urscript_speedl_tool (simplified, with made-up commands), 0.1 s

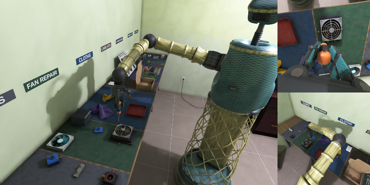R -105 626 939, 0 100 -1, -61 -1 -80, 31. Base. Camera 858, 3 48 88, 100 -6 0

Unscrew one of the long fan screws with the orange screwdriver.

speedl(in_tool([0.006, 0.000, -0.001, 0.00, 0.00, -1.98]), a=5)
rq_move(255)
set_base([0.000, 0.000, 0.00])
